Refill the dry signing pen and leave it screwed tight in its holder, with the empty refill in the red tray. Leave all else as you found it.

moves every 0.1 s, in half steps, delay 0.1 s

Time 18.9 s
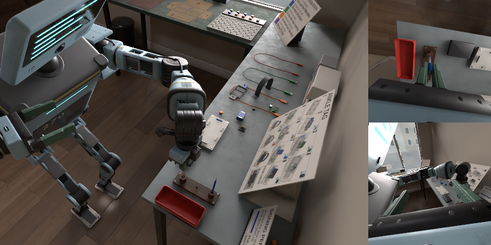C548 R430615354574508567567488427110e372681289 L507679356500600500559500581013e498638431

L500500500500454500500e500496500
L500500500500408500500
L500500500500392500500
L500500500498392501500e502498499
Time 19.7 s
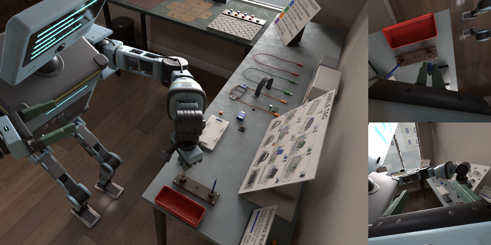C548 R430615354574508567567488427110e372681289 L507679356500600501441499581013e498639431

L500500500500390500500
L502500499498390501500
L502500499498390501500
L502500499500390500500e500496500
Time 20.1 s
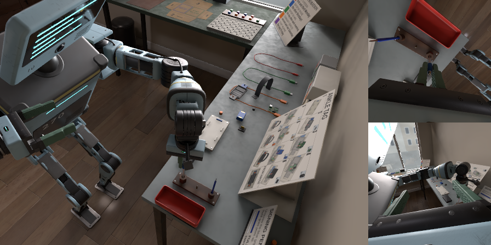C548 R430615354574508567567488427110e372681289 L507678356500600500402500521013e498639431

L502500499501390502500
L502500499500390500500
L500500500500392500500
L500500500500392500500e500500500
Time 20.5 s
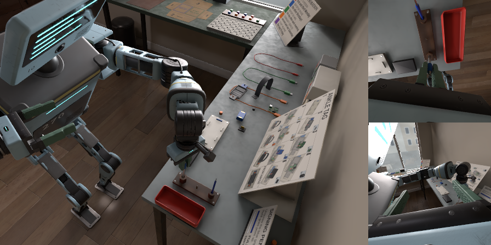C548 R430615354574508567567488427110e372681289 L507678355500600500425500434013e498639430

L500500500500390500500
L502500499498390501500
L502500499498390501500e501502502
L500500500500390500500
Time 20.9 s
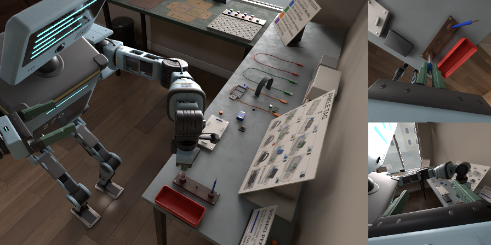C548 R430615354574508567567488427110e372681289 L507678355500600500497500400013e498640430

L500500500500390500500
L500500500500390500500e500502500
L500500500498390501500
L500500500498398501510
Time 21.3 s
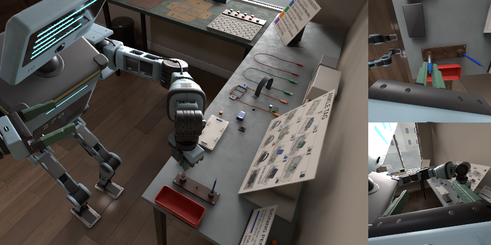C548 R430615354574508567567488427110e372681289 L507678355500600500572500430013e497640430

L502500499500436500508
L502500499500478500500
hold
hold
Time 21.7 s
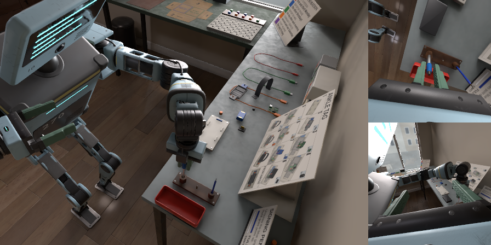C548 R430615354574508567567488427110e372681289 L507678355500600500593500463021e497641430

hold
hold
hold
L500502500500546500500e501494502
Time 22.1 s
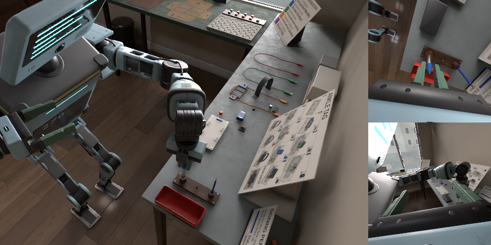C548 R430615354574508567567488427110e372681289 L507678355500600500593500462021e498641430

L500502500500592500500
L500498500500608500500
L500498500500612500500
L500500500499612498500e501494502
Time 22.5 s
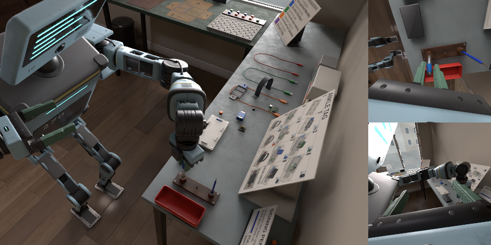C548 R430615354574508567567488427110e372681289 L507678355499600500551500414021e498640430

L500500500499610498500
L500500500499610498500
L500500500500612500500e500494500
L500500500502612499500
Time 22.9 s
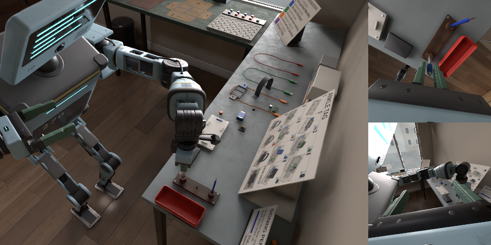C548 R430615354574508567567488427110e372681289 L507679355500600500470500405021e498640431

L500498500499610498500
L498502501500610500500
L500500500500610500500e500494500
L499500498499612498500
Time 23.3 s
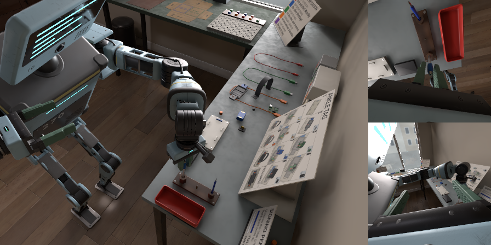C548 R430615354574508567567488427110e372681289 L507679356499600500409500458021e498639431

L500500500499612498500
L500500500502612499500
L500500500502610499500e498494501
L500500500499610498500
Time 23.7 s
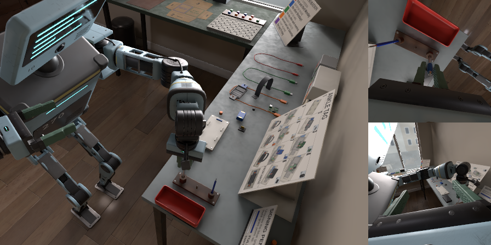C548 R430615354574508567567488427110e372681289 L507678355500600501408500540021e498639430

L500500500499610498500
L500500500500612500500
L500500500500612500500e501492502
L500500500500610500500
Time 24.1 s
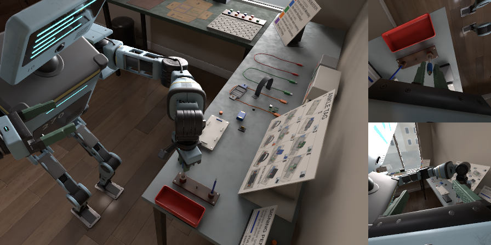C548 R430615354574508567567488427110e372681289 L507678355500600500458500591021e498639431

L500498500499610498500
L499500498499612498500
L500502500499610498500
L500500500500610500500e500494500
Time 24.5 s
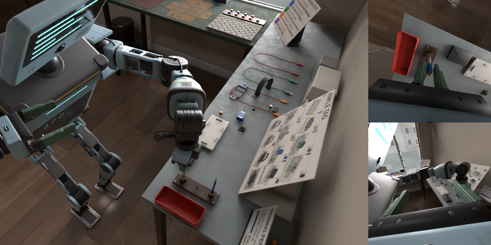C548 R430615354574508567567488427110e372681289 L507678355500600500548500587021e498638431

L502500499500602500488
L502498499500558500500
L500500500500512500500
L498500501500494500500
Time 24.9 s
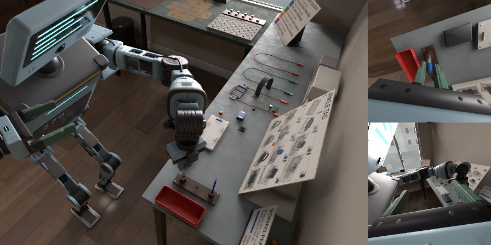C548 R430615354574508567567488427110e372681289 L507678355500600500588500548021e498638431

hold
L500500500
hold
L500500500500500500495
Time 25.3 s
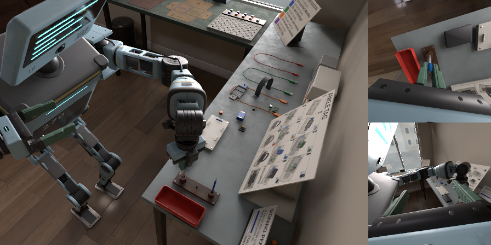C548 R430615354574508567567488427110e372681289 L507678355500600500587500550013e498638431

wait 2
L500500500500454500500
L500500500500408500500
L500500500500392500500e500498500
L500500500500390500500
